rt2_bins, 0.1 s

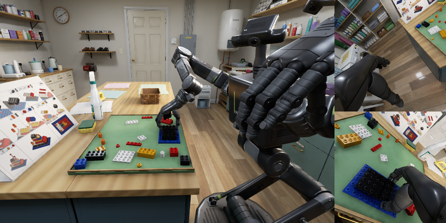R 425 -62 44, -1 0 -100, 99 -11 -1, 58, tips 15 10 124, 24 82 125, 6 82 125, -11 42 56, -22 42 51. L 327 450 296, 0 0 -100, -100 0 0, 96, tips 15 12 123, 21 -106 124, 4 -106 125, -13 -107 122, -28 -104 102. Base. Camera 513 646 392, -11 -93 -35, -99 11 1

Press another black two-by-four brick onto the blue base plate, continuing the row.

0 127 128 127 128 128 128 141 128 128 128 128 128 128 128 128 128 128 128 128 128 128 128 128 128 128 128 128 128 0 128 128 128 128 128 128 128 128 128 128 128 128 128 128 128 128 128 128
